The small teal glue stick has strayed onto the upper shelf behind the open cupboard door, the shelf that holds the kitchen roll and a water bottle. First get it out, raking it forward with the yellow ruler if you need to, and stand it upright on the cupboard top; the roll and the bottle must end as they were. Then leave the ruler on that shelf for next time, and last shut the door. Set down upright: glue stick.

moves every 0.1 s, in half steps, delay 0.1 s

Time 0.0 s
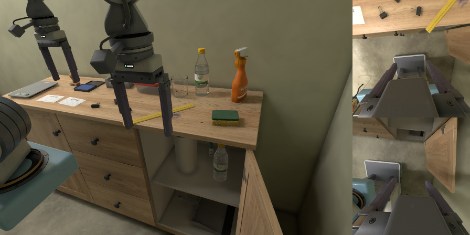C531 R484561335500600500592500461080e417467329 L410555407500600500592500461080e347471375

hold
R502496506502500498500 L496502502500498500500
R507490514504502496500 L488508505500496500500
R516480533510504492500 L471516515498492500500
R527466555517506487500 L453526522498486502500
R536452576525506481500 L436538531498478502500
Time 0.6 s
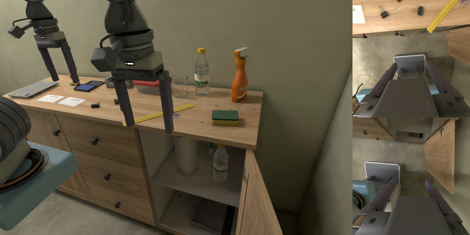C531 R485559337502600502592499460080e416467329 L408556407500600500593500463080e346470375

R544440592531508477500 L420546538498474502500
R547432602535508478500 L410552544500470500500
R549426608537510476500 L404554546500468500500
R549424608539510478500 L406552542502470500500
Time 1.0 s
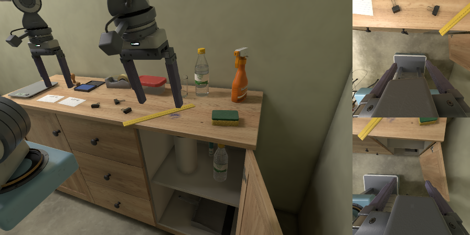C531 R491551350513598516590495456080e413467329 L397563413499600498597500475080e342470376

R547422608539510478500 L414546536502472500500
R545418608541510480500 L431536529502478500500
R543416606541510482500 L449526522502484500500
R539418602541508484500 L469516513502490500500
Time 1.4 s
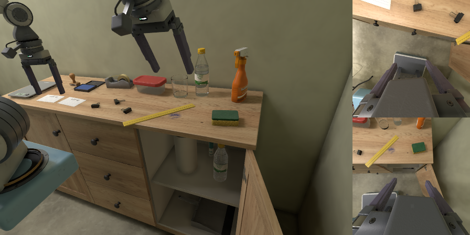C531 R499539368526590535586495450080e412467329 L383571419500600499600500491080e338469376

R536424592537508486500 L484508507
R529438575531506487500
R519454555522504491500
R512470535516504495500
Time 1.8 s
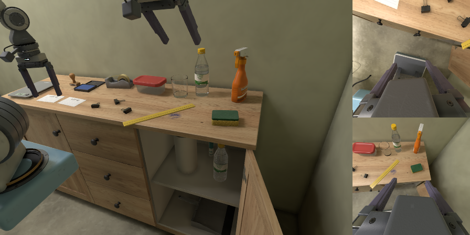C531 R504527383535579551584498445080e413467329 L379573421500600500600500495080e337469376

R505484518
hold
hold
hold
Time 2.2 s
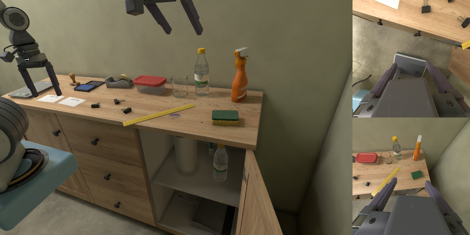C531 R506523387537574555583500444080e413467329 L379573421500600500600500495080e337469376

R500500500
R500502500 L500502500
R500508500e500508500 L500508500e500508500
R500518500e500518500 L500518500e500518498
R500530500e500532500 L500530500e498532498
R500542500e500542500 L500540500e498542498
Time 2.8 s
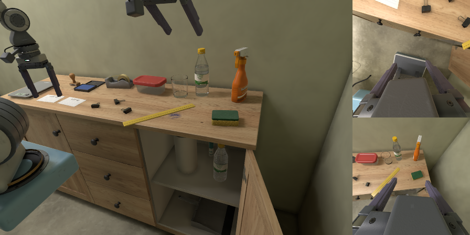C531 R506524387537574556583500444080e413468329 L379574421500600500600500495080e337470376

R500552500e500550500 L500552500e500550500
R500562500e500554500 L500560500e502554502
R500568500e502556500 L500568500e504558504
R500564500e500558500 L500564500e502558502
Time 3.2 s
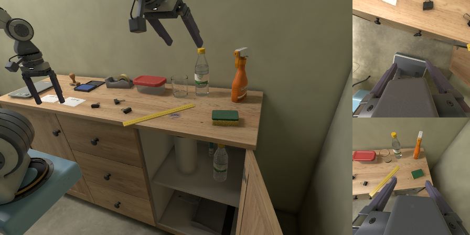C531 R506532387537574556583500444080e413475329 L379581421500600500600500495080e337477376

R500562500e500558500 L500562500e502558500
R500558498e500558500 L500558500e500558500
R500558498e500558500 L500558500e500558500
R500558500e500558500 L500558500e500558500
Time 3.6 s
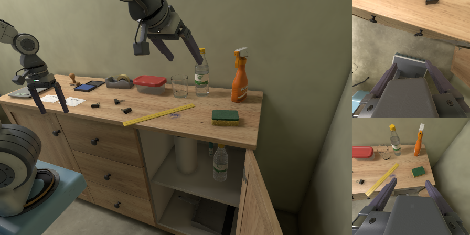C531 R506542387537574556583500444080e413485329 L379592421500600500600500495080e337486377

R500556500e500558500 L500556500e500558498
R500556500e500558500 L500558500e500558498
R500558500e500558500 L500558500e500558500
R500556500e500558500 L500558500e500558498
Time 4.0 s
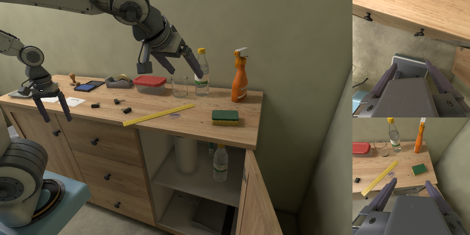C531 R506551387537574556583500444080e413494329 L379601421500600500600500495080e337496377

R500558500e500558500 L500558500e500558500
R500556500e500558500 L500556500e498558498
R500558500e500558500 L500558500e500558498
R500558500e500558500 L500558500e500558500
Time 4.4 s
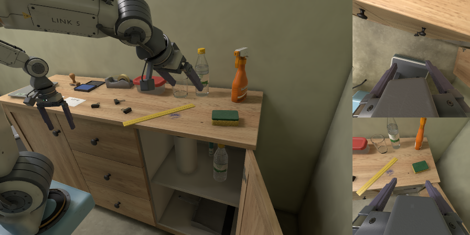C531 R506561387537574556583500444080e413503329 L379610421500600500600500495080e337505377

R500556500e500558500 L500556500e498556498
R500556500e500558500 L500556500e498556498
R500556500e500558500 L500556500e498556498
R500558500e500558500 L500558500e500558500
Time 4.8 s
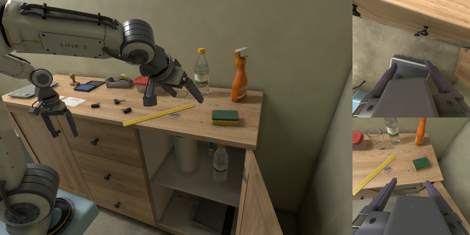C531 R506570387537574556583500444080e413512329 L379619421500600500600500495080e337514377

R500560500e500558500 L500558500e500558500
R500558500e500558500 L500558500e500558500
R500556500e500558500 L500556500e498558498
R500556500e500558500 L500556500e498558498
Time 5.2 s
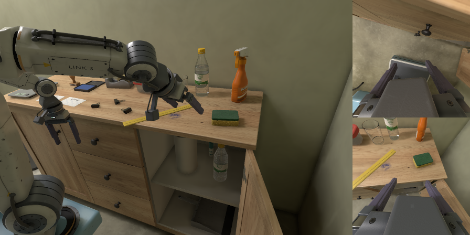C531 R506579387537574556583500444080e413522329 L379629421500600500600500495080e337523377

R500556500e500558500 L500556500e498558498
R500554500e500558500 L500554500e498558498
R500546500e498558500 L500548500e496556494
R500536500e498548500 L500536500e494546494
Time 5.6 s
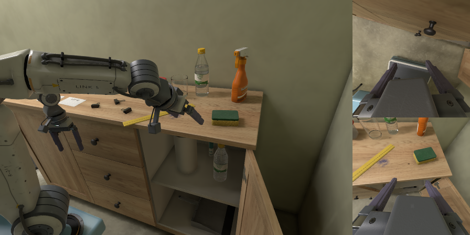C531 R506588387537574556583500444080e413531329 L379638421500600500600500495080e337533377

R500524500e498534500 L500524500e496532496
hold
hold
hold
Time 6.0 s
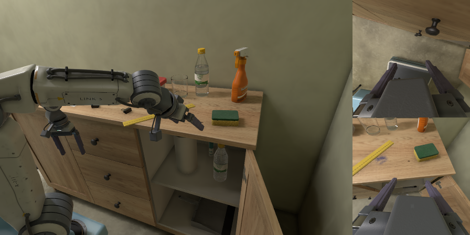C531 R506593387537574556583500444080e413537329 L379642421500600500600500495080e336539376

hold
R500504500 L500504500
R500508500 L500508500
R500516500e500514500 L500514500e500514500
R500524500e500526500 L500524500e500524498
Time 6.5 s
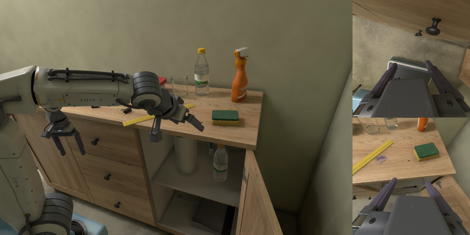C531 R506593387537574556583500444080e413537329 L379643421500600500600500495080e337539376

R498536500e498538500 L500536500e498538498
R500546500e500546500 L500546500e498546498
R500556500e500552500 L500556500e502552500
R500566500e502556500 L500566500e504556504
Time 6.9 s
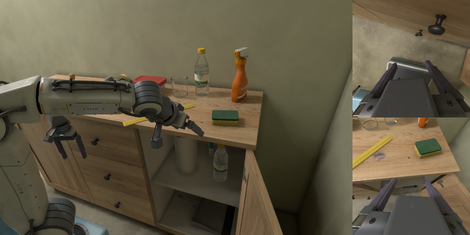C531 R506599387537574556583500444080e413542329 L379649421500600500600500495080e337544376

R500566500e500556500 L500566500e504558504
R500562500e500556500 L500562500e502558502
R500558500e500556500 L500558500e500556500
R500556500e500556500 L500556500e500556500
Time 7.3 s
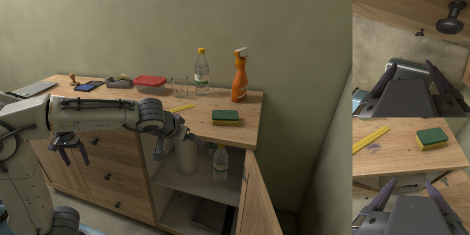C531 R506610387537574556583500444080e413551329 L379659421500600500600500495080e337553377

R500558500e500556500 L500558500e500556500
R500556500e500556500 L500556500e500556498
R500556500e500556500 L500556500e500556500
R500554498e500556500 L500554500e500556498
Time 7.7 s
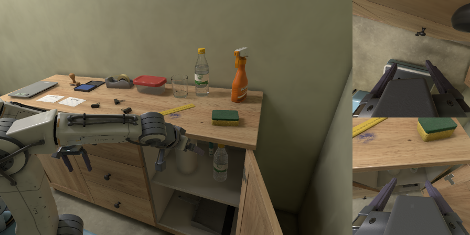C531 R506619387537574556583500444080e413560329 L379668421500600500600500495080e337562377

R500556498e500556500 L500556500e500556500
R500556500e500556500 L500556500e500556498
R500554500e500556500 L500554500e498556498
R500556500e500556500 L500556500e500556500
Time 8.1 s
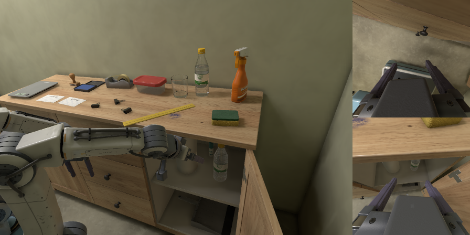C531 R506628387537574556583500444080e413569329 L379677421500600500600500495080e337571377

R500554500e500556500 L500556500e500556498
R500558500e500556500 L500558500e500556500
R500556500e500556500 L500556500e500556498
R500556500e500556500 L500556500e500556498
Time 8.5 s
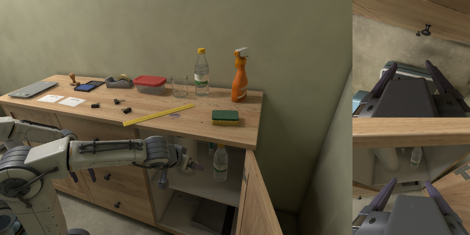C531 R506637387537574556583500444080e413578329 L379686421500600500600500495080e337580377

R500556500e500556500 L500554500e500556498
R500554500e500556500 L500554500e498556498
R500556500e500556500 L500556500e500556498
R500556500e500556500 L500558500e500556500
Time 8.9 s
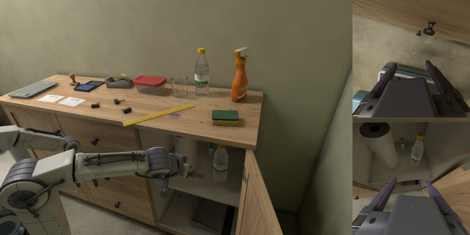C531 R506645387537574556583500444080e413587329 L379695421500600500600500495080e337589377

R500556500e500556500 L500556500e500556500
R500556500e500556500 L500556500e500556498
R500556500e500556500 L500556500e500556498
R500554500e500556500 L500554500e498556498
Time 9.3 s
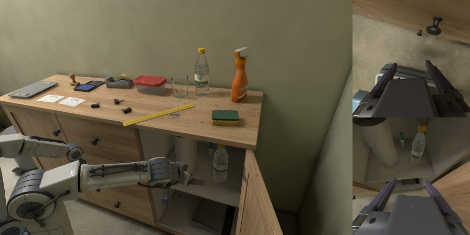C531 R506654387537574556583500444080e413596329 L379704421500600500600500495080e337598377

R500548500e498556500 L500548500e496556496
R500538500e498552500 L500538500e494550494
R500528500e498538500 L500526500e494536494
L500516500
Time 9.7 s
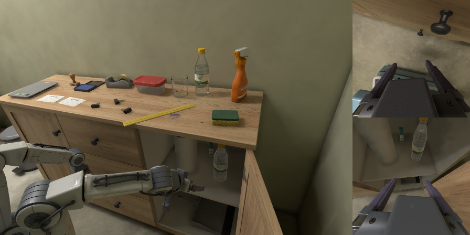C531 R506662387537574556583500444080e413605329 L379711421500600500600500495080e337606377

hold
hold
hold
hold
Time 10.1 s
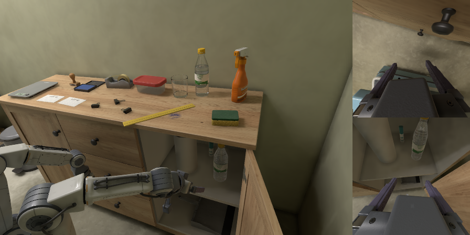C531 R506663387537574556583500444080e413607329 L379713421500600500600500495080e337609376

hold
R504498510502498498500
R509492522506494498491 L500500500
R518484547514490495500
R527474569520484493484
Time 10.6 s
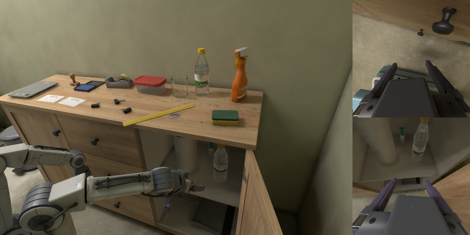C531 R507663389537573557584501445071e414607329 L379713421500600500600500495080e337609376

R536466590528482491500
R541460604532480492491
R545456612537482490500
R545454616540484492494
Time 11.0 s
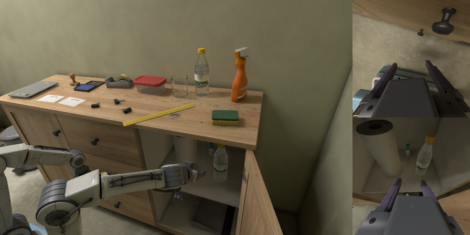C531 R512657403533562571589505454053e421608332 L379713421500600500600500495080e337609376

R545454616542486492500
R545454614544490496500
R545454612544492498500
R543454610544496502500
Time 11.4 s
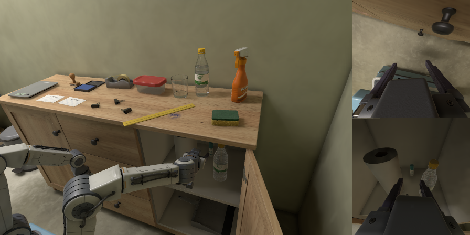C531 R519650422529543585592511463047e433611338 L379713421500600500600500495080e337609376

R539456606544498506500
R535460602542500510500
R531464598539500512500
R528470595537500514500
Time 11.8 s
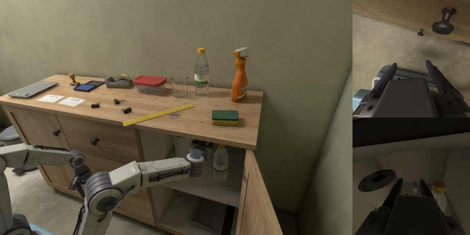C531 R526643439527524593592522468047e443616345 L379713421500600500600500495080e337609376

R524474593533500516500
R522478593529500515500
R524482591523502515500
R528486591519502513500
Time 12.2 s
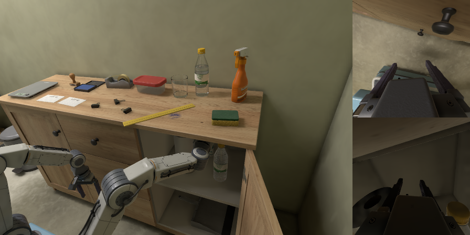C531 R529639454525509596590535473047e451622353 L379713421500600500600500495080e337609376

R534492586512506509500
R540500580504508502500
R547512572494512494500
R551524562487514487500
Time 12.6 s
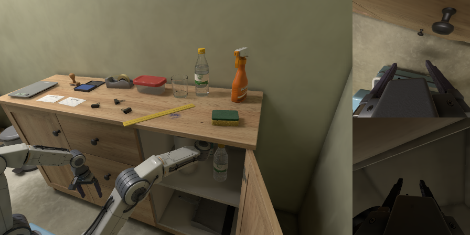C531 R535638468528505596587541473047e457631362 L379713421500600500600500495080e337609376

R548536552479514481500
R544548542473514479500
R534560534467510478500
R525572527465508480500
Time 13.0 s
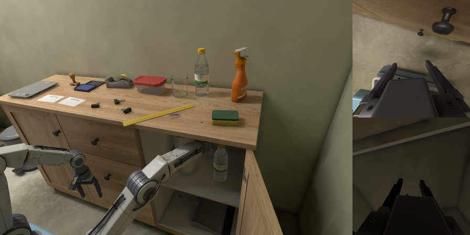C531 R542644476535513593588528462047e463641370 L379713421500600500600500495080e337609376

R513584519461502484500
R503592512461498488500
R496592504460494494500
R492586498464492498500
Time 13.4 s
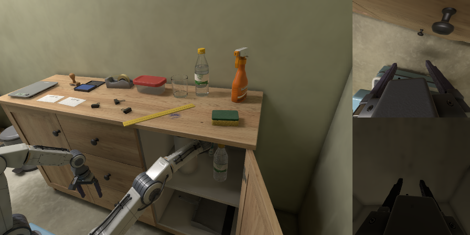C531 R544657479538529588590512458047e465649375 L379713421500600500600500495080e337609376

R490568494472494501500
R492550492480494503500
R494528494488496501500
hold
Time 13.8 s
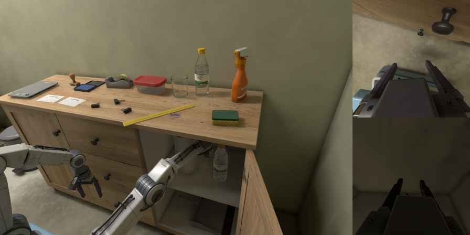C531 R543668479535542584591506459047e466653377 L379713421500600500600500495080e337609376

hold
R500502500
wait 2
R500504500498502502500
R502508498
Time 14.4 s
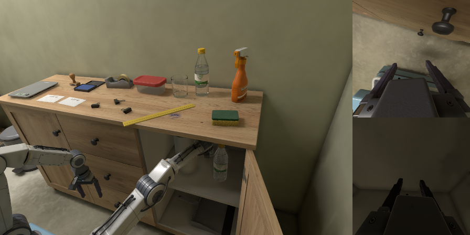C531 R543669478534543583592505460047e467654378 L379713421500600500600500495080e337609376

R502516498496502502500
R502522496492502504500
R500530494490502504500
R496536492486500503500
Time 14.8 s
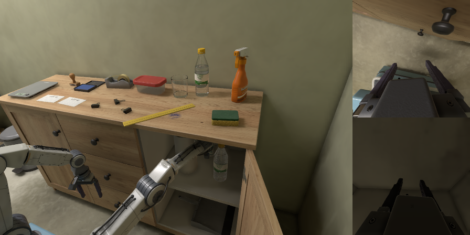C531 R543671478534546582591505459047e467656378 L379713421500600500600500495080e337609376

R492538490484496503500
R488540489482494503500
R486538489484492501500
R485536487484490501500
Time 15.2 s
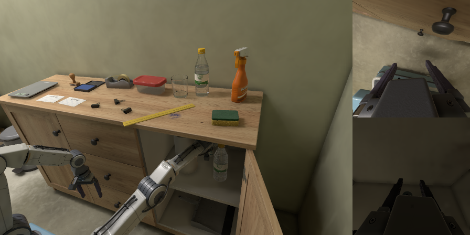C531 R542677477532553578591504460047e468658379 L379713421500600500600500495080e337609376

R483534487484488501500
R485530487486488501500
R488524491490492502500
R492516494492494500500
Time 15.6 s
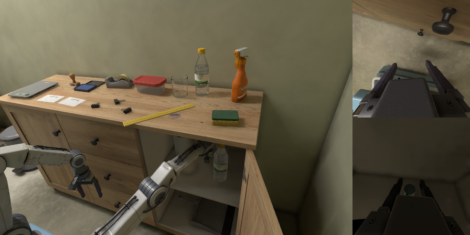C531 R540682475528560575594501465047e468660379 L379713421500600500600500495080e337609376

hold
R498504498
hold
hold
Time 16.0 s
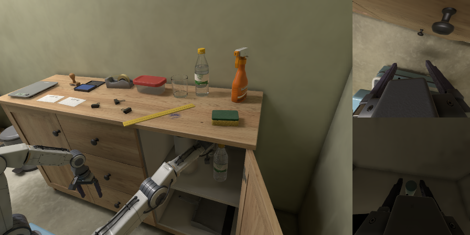C531 R539685474526562574594500467047e469661379 L379713421500600500600500495080e337609376

hold
R500500500500500500471
hold
hold
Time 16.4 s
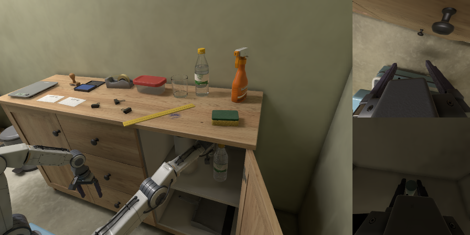C531 R539685474526562574594500467024e469660379 L379713421500600500600500495080e337609376

hold
hold
R498500500500500500492
hold
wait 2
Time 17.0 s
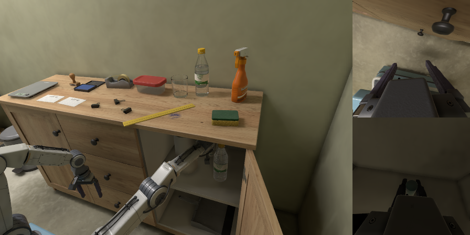C531 R539685474526562574594500467024e468660379 L379713421500600500600500495080e337609376

hold
R502494502502502500500
R506488504506502500500
R512472509512506499500
R517460513518508497500
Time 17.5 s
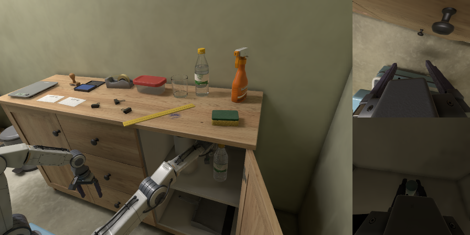C531 R539684474526562574594500467024e468660379 L379713421500600500600500495080e337609376

R521440519524512495500
R525428521530512493500
R525412521536514494500
R523404517538514494500
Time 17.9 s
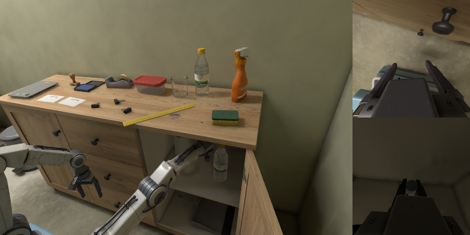C531 R542676477531552579592502462024e468658379 L379713421500600500600500495080e337609376

R522400511540514494500
R516396505540510496500
R510398496540508500500
R502402490540506506500
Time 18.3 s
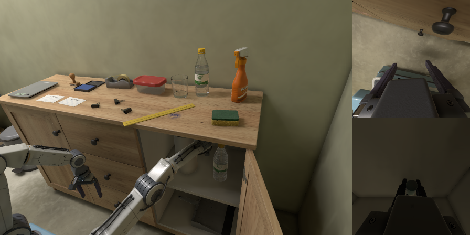C531 R545661479538533586590508457024e466652377 L379713421500600500600500495080e337609376

R493410484539502514500
R483420477537498518500
R473434471535492522500
R462444464531488523500
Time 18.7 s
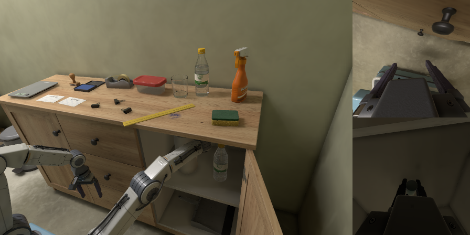C531 R545646477539516591588522458024e464645373 L379713421500600500600500495080e337609376

R454460454525486521500
R449472444517486517500
R449488434508488508500
R451500426498490502500
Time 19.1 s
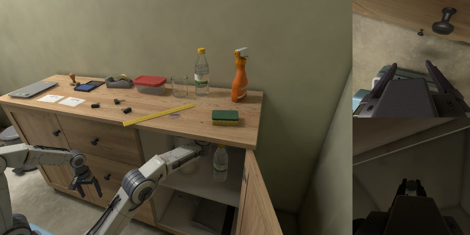C531 R538639470531506595587538469024e460635366 L379713421500600500600500495080e337609376

R458514418488492493500
R462522414479494485500
R464526408473496481500
R464528406467498478500
